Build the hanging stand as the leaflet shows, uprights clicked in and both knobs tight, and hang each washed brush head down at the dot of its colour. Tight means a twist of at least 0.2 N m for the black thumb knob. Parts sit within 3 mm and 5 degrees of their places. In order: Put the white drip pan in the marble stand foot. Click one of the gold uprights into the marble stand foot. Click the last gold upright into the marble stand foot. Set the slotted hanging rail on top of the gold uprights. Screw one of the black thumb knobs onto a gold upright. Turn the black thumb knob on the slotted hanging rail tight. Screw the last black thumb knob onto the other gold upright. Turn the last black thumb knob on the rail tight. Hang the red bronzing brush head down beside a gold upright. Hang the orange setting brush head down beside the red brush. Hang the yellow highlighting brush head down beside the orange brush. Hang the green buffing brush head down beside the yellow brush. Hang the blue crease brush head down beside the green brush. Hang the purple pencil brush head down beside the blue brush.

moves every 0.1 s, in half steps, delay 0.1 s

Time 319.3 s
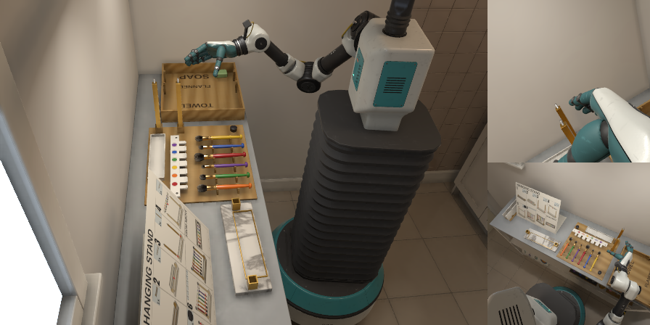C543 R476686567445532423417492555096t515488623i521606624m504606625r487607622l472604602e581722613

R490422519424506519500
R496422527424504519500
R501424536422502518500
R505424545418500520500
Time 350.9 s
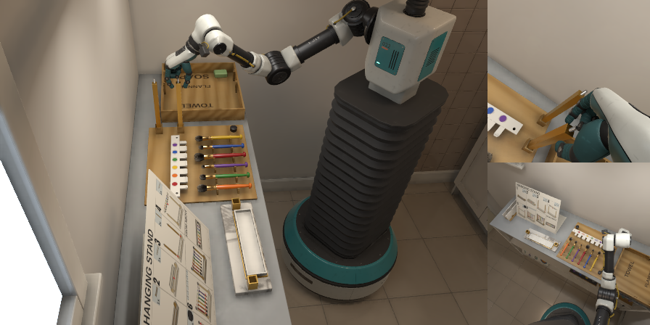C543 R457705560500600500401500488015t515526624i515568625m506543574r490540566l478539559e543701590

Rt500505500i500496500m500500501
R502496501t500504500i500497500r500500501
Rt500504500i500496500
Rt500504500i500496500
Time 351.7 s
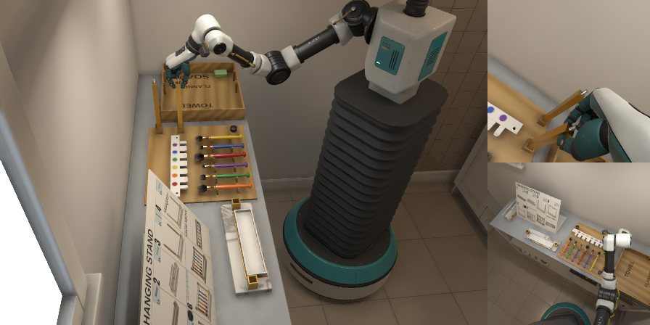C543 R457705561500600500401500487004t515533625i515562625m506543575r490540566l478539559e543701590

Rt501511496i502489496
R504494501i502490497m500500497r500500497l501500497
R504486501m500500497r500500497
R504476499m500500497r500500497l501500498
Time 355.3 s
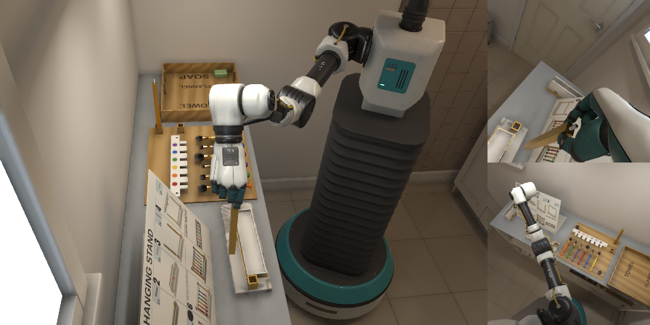C543 R512681401500600500513500401003t516535624i516561625m507545563r490542556l478542551e549669481

B510502528
B505501515
hold
hold
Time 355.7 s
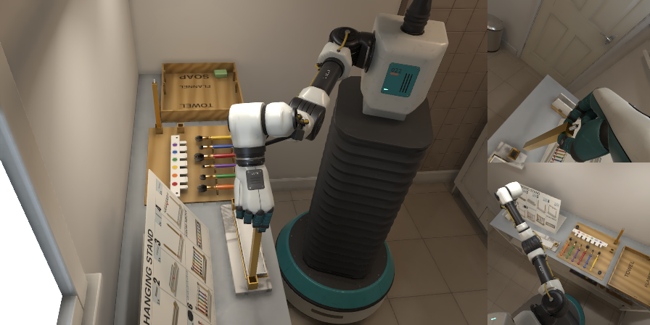C543 R520681392500600500518500402003t516535624i516561625m507545563r490542556l478542551e553670474

hold
hold
hold
hold
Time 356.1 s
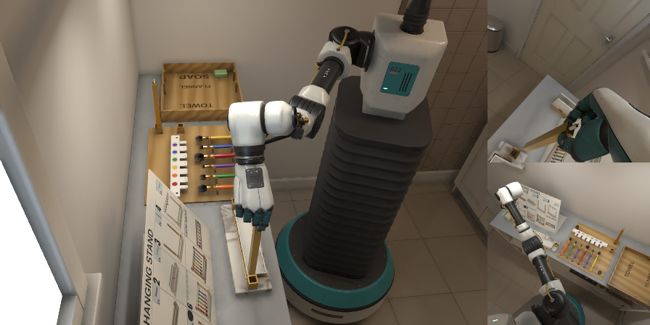C543 R520681393500600500518500402003t516535624i516561625m507545563r490542556l478542551e553669474

hold
hold
hold
R504502505
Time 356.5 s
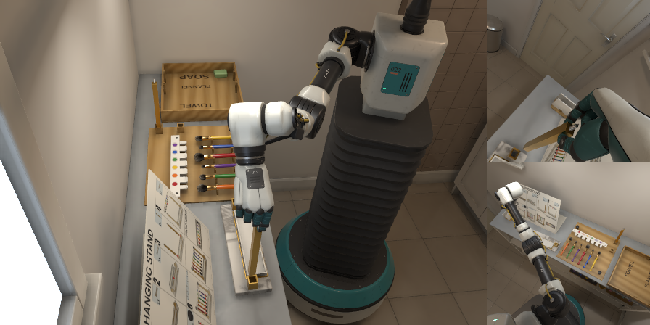C543 R520681393500600500518500402003t516535624i516561625m507545563r490542556l478542551e553669474

R505508509
R507518515497502500500
R508528519
R508532522499502498500
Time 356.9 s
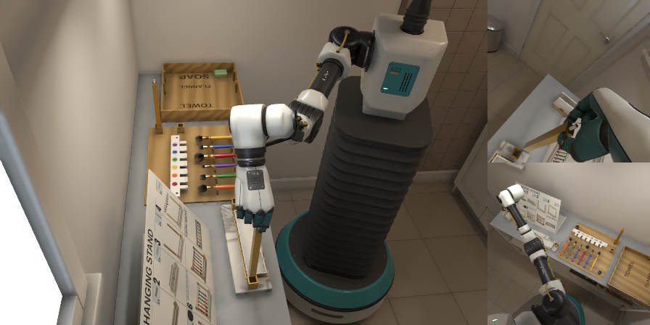C543 R521686395500600499517499402003t516535624i516561625m507545563r490542556l478542551e552677476

R508532522499502498500
R507530518
R506524511
R504514505
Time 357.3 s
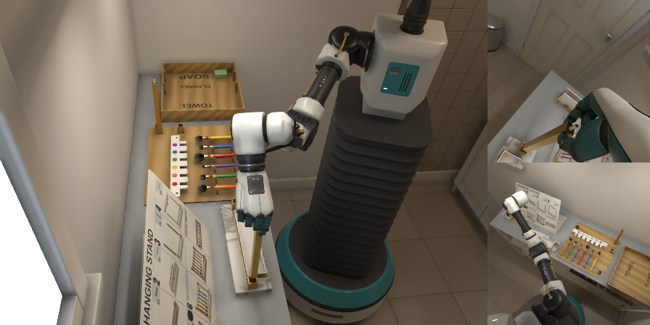C543 R522693398501600498516498401003t516535624i516561625m507545563r490542556l478542551e551686480

R503508503
R503502503
hold
hold
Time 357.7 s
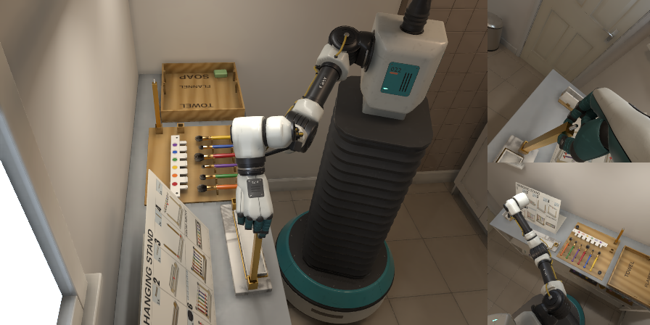C543 R522695399501600498517498401003t516535624i516561625m507545563r490542556l478542551e551687480

hold
R503496500
hold
R504498499
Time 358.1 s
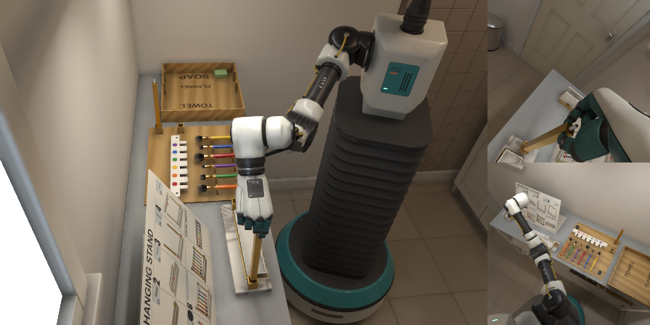C543 R521695398501600498517498401003t516535624i516561625m507545563r490542556l478542551e551687480

R503500497
R503502500
R504504502
R503506503
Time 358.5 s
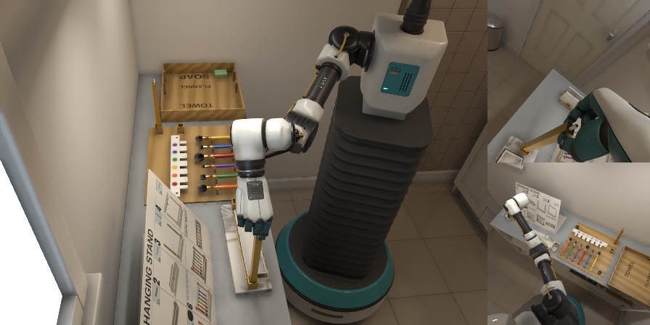C543 R522696398501600499517498401003t516535624i516561625m507545563r490542556l478542551e552687480

R503506503
R503506503
R504506502498502501500
R503506500
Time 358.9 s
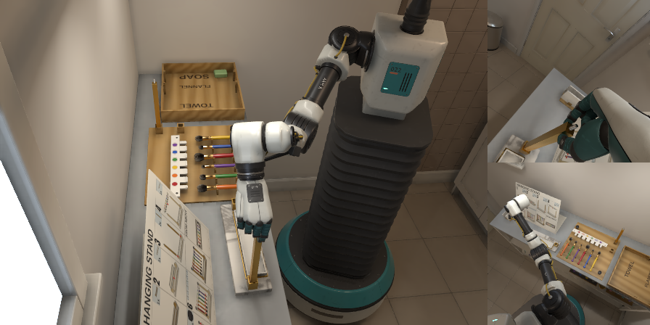C543 R522698398501600498516498401003t516535624i516561625m507545563r490542556l478542551e552689481

R503506503
R503506503
R503506503
R504506502
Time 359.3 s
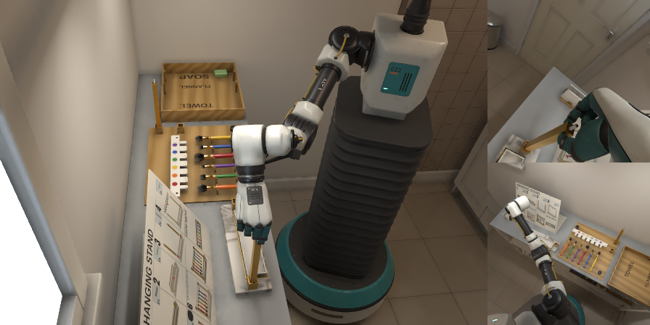C543 R521700398500600498516498401003t516535624i516561625m507545563r490542556l478542551e552690482

R504506502
R504506502
R503504503
hold
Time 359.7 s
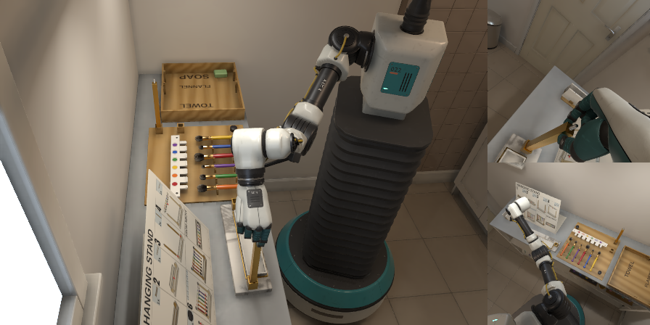C543 R522703398501600498516498401003t516535624i516561625m507545563r490542556l478542551e552692482

hold
hold
R503498500t503518494i503482493m500500501r500501500
Rt504528488i505472487l500500501
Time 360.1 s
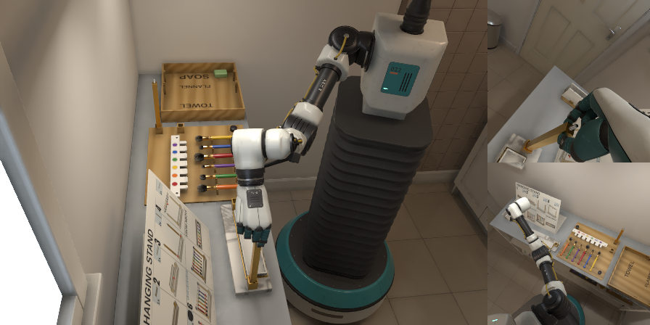C543 R522703398500600498516498401003t516535624i517561625m507545563r490542556l478542551e552692482

R504500502t504530486i505470485
R503504503i505470485
R503506503m500500499l501500499
R501510502
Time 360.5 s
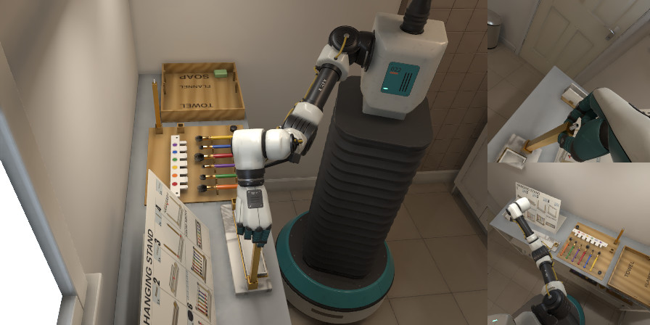C543 R522703398500600497516497401001t516536623i516560625m507545563r490543556l478542552e552692483

R501512502
R503516503
R503518503502500499500
R503520503
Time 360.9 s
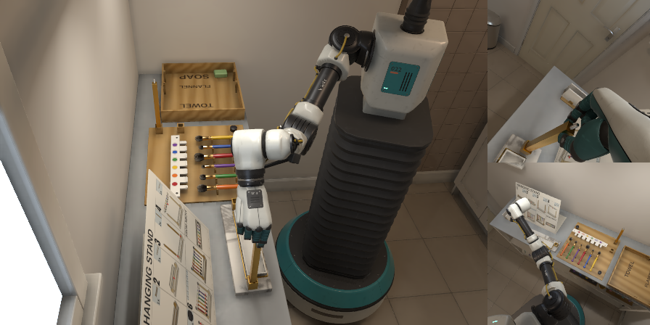C543 R522703398500600497516497401001t516536623i516560625m507545563r490543556l479542551e552692483

R501522502
R501522502
hold
R503522500t503530486
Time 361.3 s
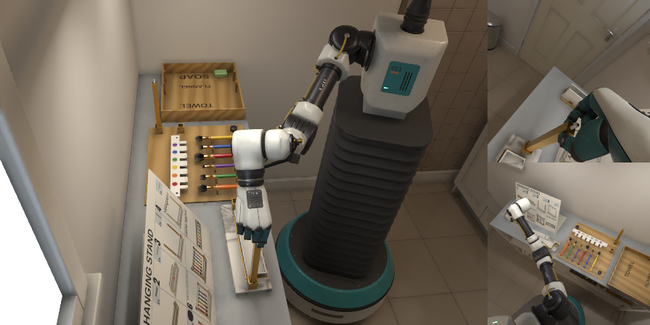C543 R522703398501600496516496401001t516536623i516560625m507545563r490543556l479542551e552692483

hold
hold
R501520502
R501518502
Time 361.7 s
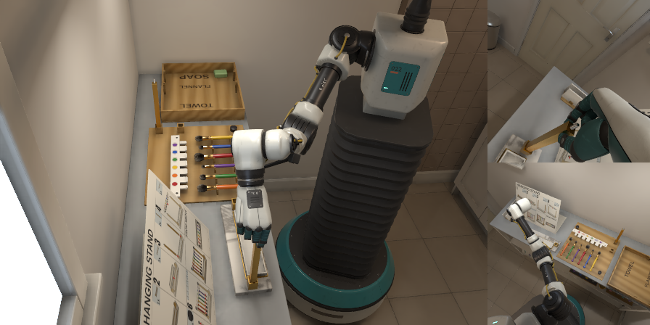C543 R522703398501600496516496401001t516536623i516560625m507545563r490543556l479542551e552692483

R503512500
R503506500
R503502500
R501498502
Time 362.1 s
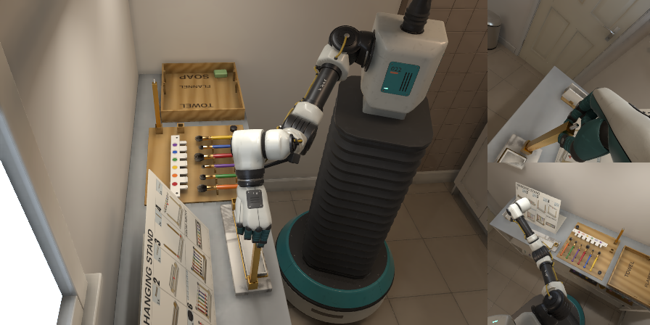C543 R522703398501600497516497401001t516536623i516560625m507545563r490543556l479542551e552692483

R501494502
hold
R503494500
hold
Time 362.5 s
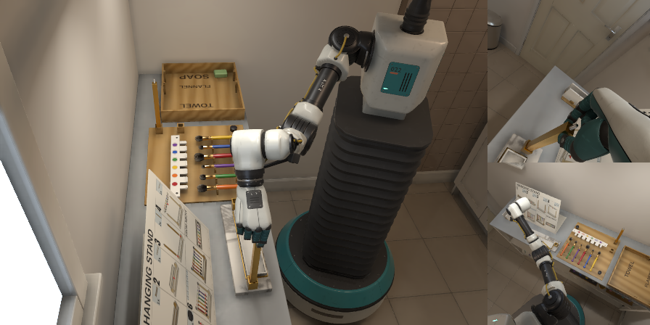C543 R522703398501600498516498401002t516536624i516560625m507545563r490543556l479542551e552692482

hold
R501492502
hold
hold
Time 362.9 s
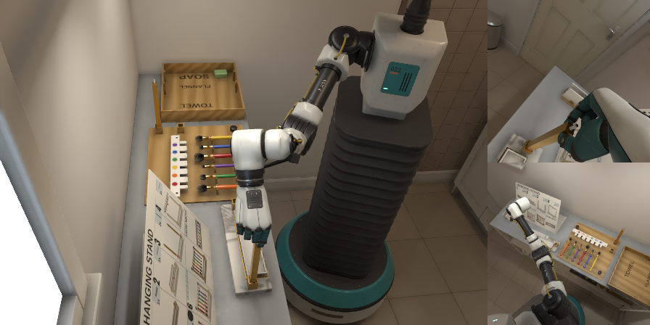C543 R522703398501600498516498401002t516536624i516560625m507545563r490543556l479542551e552692482

hold
R501490502
hold
hold
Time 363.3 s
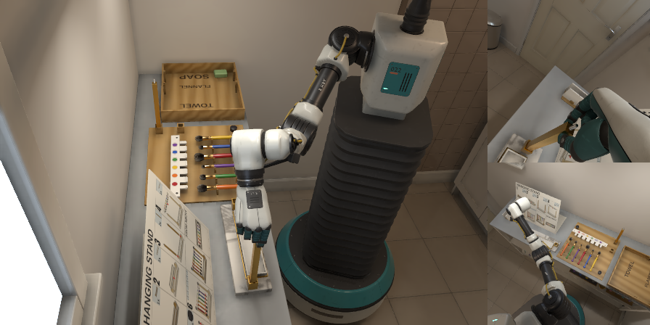C543 R522703398501600498516498401002t516536624i516560625m507545563r490543556l479542551e552692482

R504492502t501516494i503484494
R504494502t500501500i500500501
R503496500t500498500i500503500
Rt500497500i499504500
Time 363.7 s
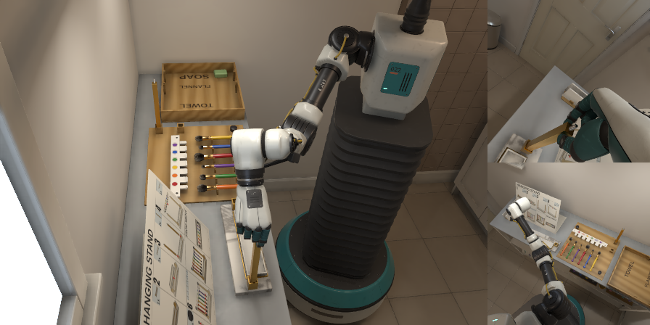C543 R522703398501600498516497401005t516533624i516562625m507545563r490543556l479542551e552692483

R503496500t499491499i499508499m500500502r500499502l500499501
R504492502t499491500i499507500m500497504r500498504l500498505
R503474503i500504500m500499507r500499503
R499454506t500498501m500500506r500499507
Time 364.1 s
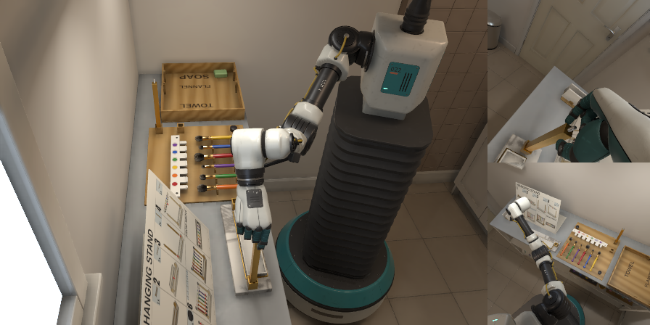C543 R522701398501600498516498401017t515524624i515569625m507542567r490541560l478540555e552690482

R489440514500508500500m500501506r500499505l500500502
R474440529500518500500t500501500m500500505r500499505
R448454550500534500500m500500502l500500502
R428472569500548500500m500500502
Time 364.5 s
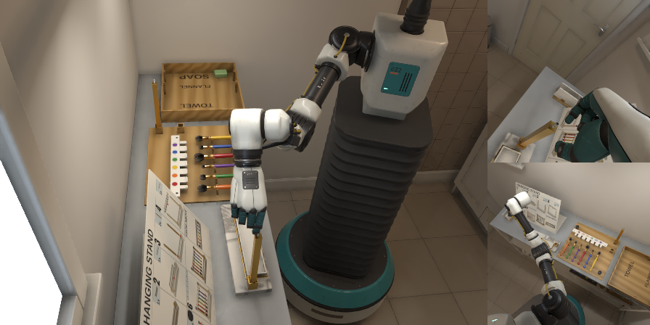C543 R515690404501600497502497400017t515524624i515569625m507543573r490540565l478539557e548688483

R417484578502554499500l501500502
R415486580502554499500
R414486581503556500500
R415484580503556500500l500500501
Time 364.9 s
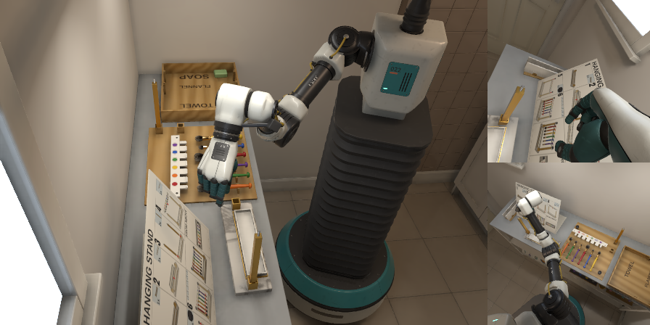C543 R496687421500600498461498408017t515524624i515569625m507543574r490540566l479539559e537692494

R415484580503556500500
R414486581503556500500
R415486579501554502500
R423486573501552502500
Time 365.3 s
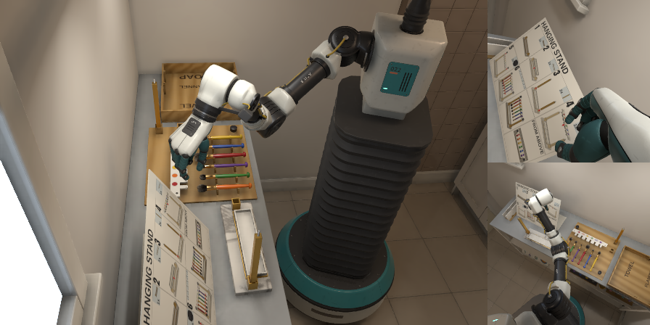C543 R476684438500600499427499432017t515524624i515569625m507543574r490540566l479539559e528690503

R445488555502538499500
R463490538500526500500
R484494518
R499496506501504502500
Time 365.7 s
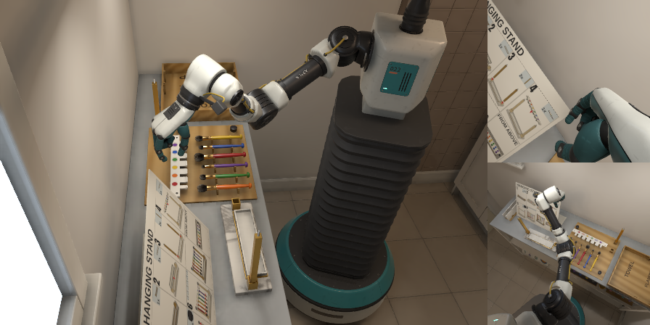C543 R467683447500600499414500449017t515524624i515569625m507543574r490540566l479539559e524688507

hold
hold
B500500499
B496497492
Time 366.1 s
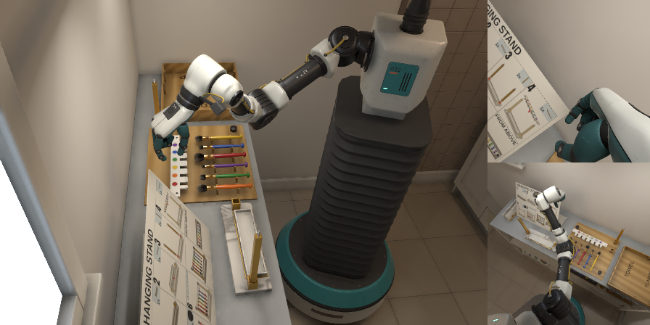C543 R467683447500600499414500450017t515524624i515569625m507543574r490540566l479539559e524688507

B488492479
B480488465
R497494515 B473484452
B468480443
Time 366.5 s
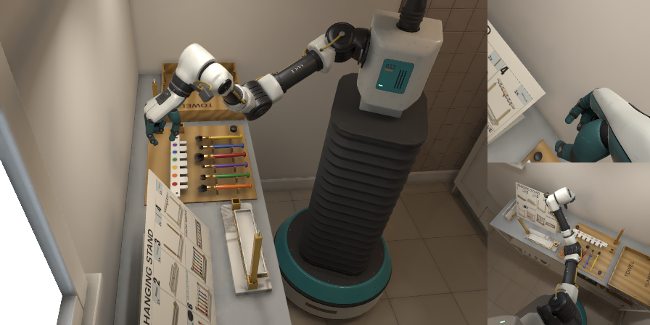C543 R455683473500600500409500459017t515524624i515569625m507543574r490540566l479539559e518688528

B465479438
B463479436
B465480438
B470482445
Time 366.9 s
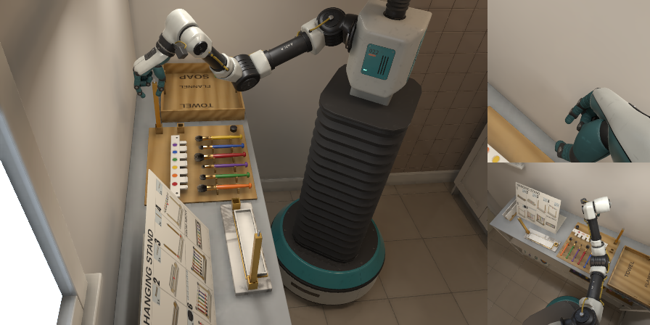C543 R441683527500600499403500476017t515524624i515569625m507543574r490540566l479539559e513688567

B475485455
B482489468
B491494483
hold
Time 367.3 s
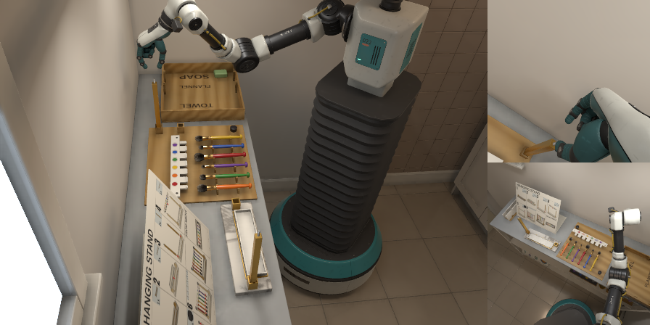C543 R438683556500600499401499487017t515524624i515569625m507543574r490540566l479539559e514688588

hold
hold
hold
hold
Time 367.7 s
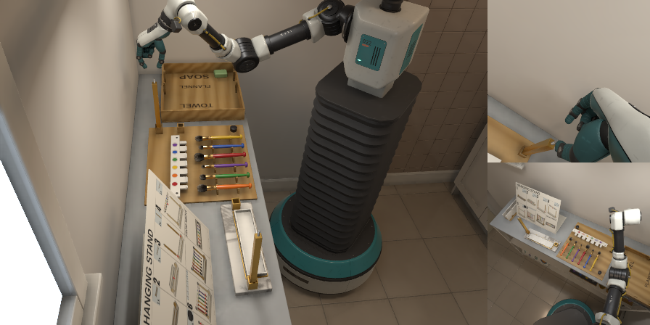C543 R437683554500600500401500487017t515524624i515569625m507543574r490540566l479539559e514688588

hold
hold
hold
hold
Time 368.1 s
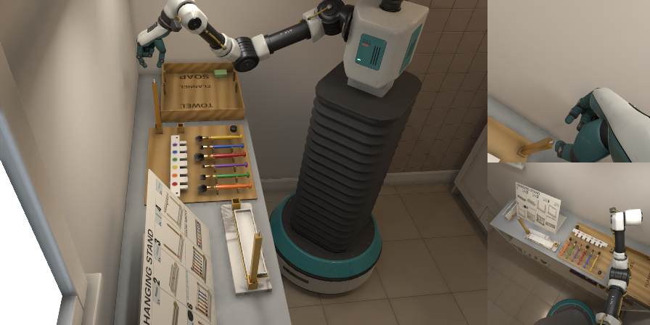C543 R437683555500600500401500487017t515524624i515569625m507543574r490540566l479539559e514688588

hold
R504506505
R503518506
R503534511500502500500
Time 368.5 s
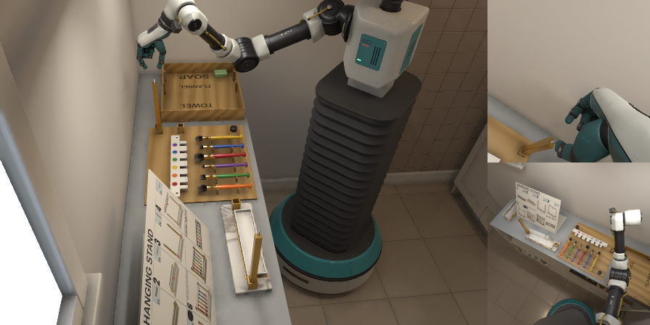C543 R437686556500600500401500487017t515524624i515569625m507543574r490540566l479539559e514690590

R503548511
R503550511
R502544508
R503536504
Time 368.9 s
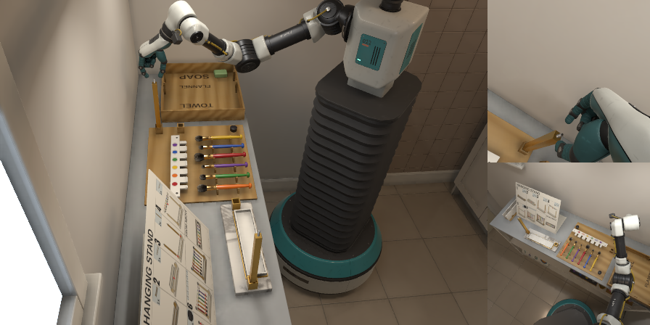C543 R437697558500600500401500488017t515524624i515569625m507543574r490540566l479539559e516695598

R504530500
R504524500
R504522502
R502516501
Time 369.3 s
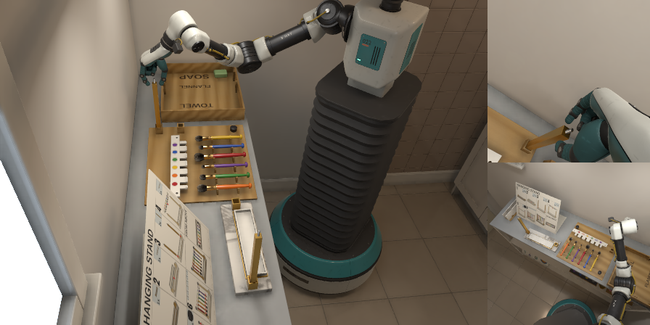C543 R438703558500600500401500487017t515524624i515569625m507543574r490540566l479539559e518698601

R503510499
hold
hold
hold
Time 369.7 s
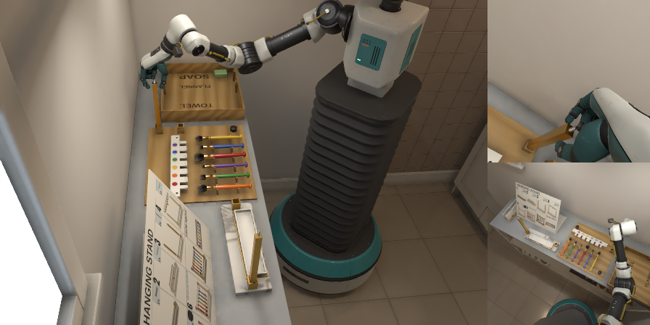C543 R437705558500600500401500487017t515524624i515569625m507543574r490540566l479539559e518699601

R504496502500502500500t500502500
Rt500507499i500495499m500500498r500500498l500500499
R504496500500502500500t500505500i500497500m499500500r500500501l500499500
Rt500504500r500500501
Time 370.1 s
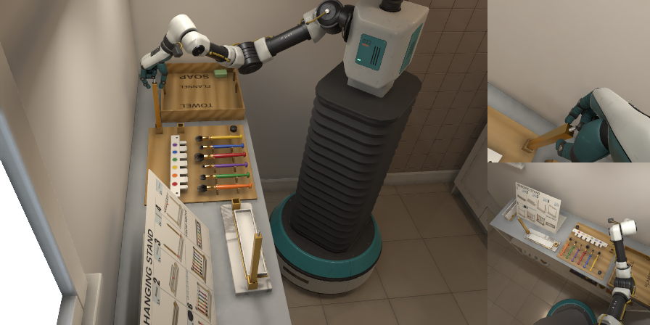C543 R438705558500600500401500489010t515529624i516566624m507543573r490540565l478539559e518699601

Rt500502501i500499501r500500501
Rt500503500i500497500
Rt500504500
Rt500505500i500496500
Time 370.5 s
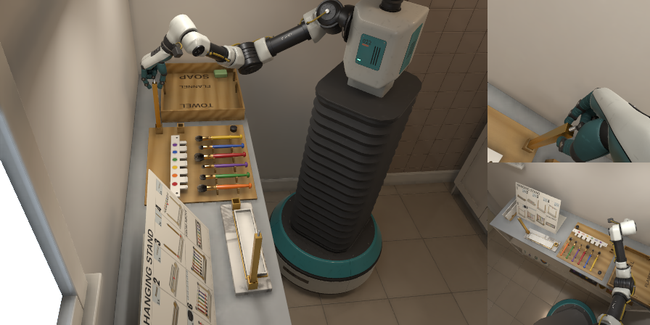C543 R438705558500600500401500489006t515532624i516564625m506543574r490540566l478539559e518699601

hold
Rt500504500i500496500
Rt500503499i500498499
Rt500507498i500494498m500501498r500500498l501501498
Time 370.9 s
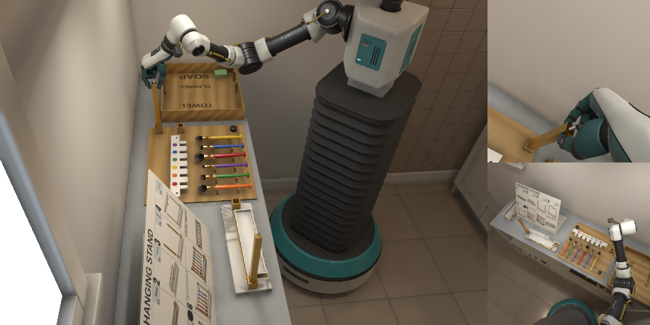C543 R438705558500600500401500489003t515535625i516563626m506543574r490540566l478539559e518699601

Rt501511496i502490497m501500497r500500497
Rr500500497l501501497
R502488501t501511497i502489497m500500497r500500497
R502476501t501510497m500500497r500500497l500500498
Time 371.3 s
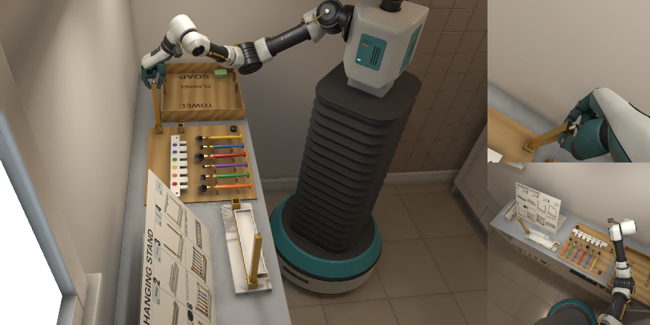C543 R438705558500600500401500489002t515536624i516562625m507543571r490540563l479540556e518698601

R504460500m500500497r500500497l500500498
R505446498t501511496m500500497r500500497l500500498
R507436495500496500500
R515434485500488500500m500500497r500501497l500501498
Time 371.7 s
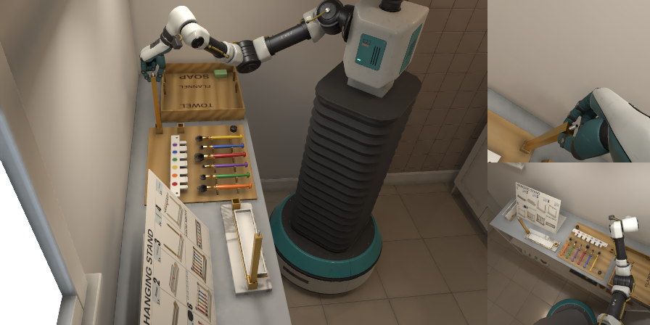C543 R438695558500600500401500488002t515536624i516562625m507544567r490540559l479540554e516694597

R533448463500468500500
R551466439500448500500m500500497l500501498
R565482421500434500500m500501498r499501499
R572490412500426500500
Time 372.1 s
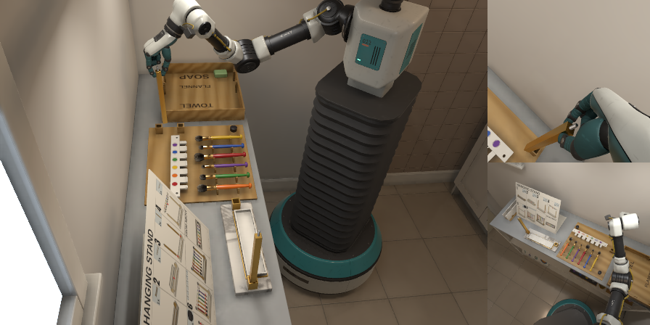C543 R447687546500600500411500455002t515536624i516562625m507544564r490541557l478541552e515693592

R577496407500422500500
R577496407498422499500m500501499r500501499l500501499
R574496408498424499500
R569496414498430499500
